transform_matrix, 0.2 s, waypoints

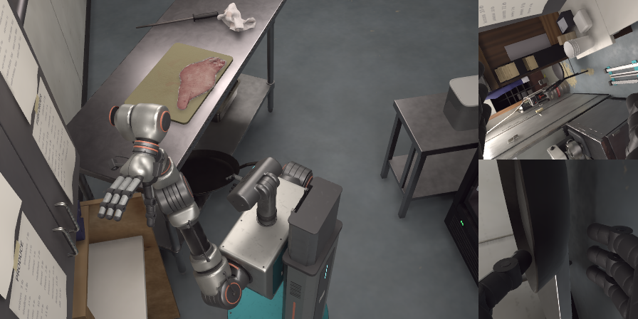R 532 -489 270, 91 13 -39, -38 -5 -92, 51, tips 0 -34 145, 23 35 146, 0 35 146, -23 35 146. L 178 409 1387, -26 83 -50, -15 -55 -82, 126, tips 0 76 145, 23 -74 147, 0 -74 147, -23 -74 147. Base. Camera -415 829 2362, 36 -54 -76, -86 -51 -5
right matrix: 0.139 -0.382 0.914 0.532 -0.990 -0.050 0.130 -0.489 -0.004 -0.923 -0.386 0.270; gripper: 0.051; thumb: 0.000 -0.034 0.145; index: 0.023 0.035 0.146; middle: 0.000 0.035 0.146; ring: -0.023 0.035 0.146
left matrix: 0.953 -0.149 -0.263 0.178 0.143 -0.546 0.825 0.409 -0.267 -0.824 -0.499 1.387; gripper: 0.126; thumb: 0.000 0.076 0.145; index: 0.023 -0.074 0.147; middle: 0.000 -0.074 0.147; ring: -0.023 -0.074 0.147
base: 0.000 0.000 0.000

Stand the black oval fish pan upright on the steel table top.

right matrix: 0.139 -0.322 0.937 0.543 -0.990 -0.036 0.135 -0.488 -0.010 -0.946 -0.324 0.264; gripper: 0.041; thumb: 0.000 -0.026 0.144; index: 0.023 0.030 0.146; middle: 0.000 0.030 0.146; ring: -0.023 0.030 0.146
left matrix: 0.953 -0.149 -0.263 0.178 0.143 -0.546 0.826 0.408 -0.267 -0.825 -0.499 1.387
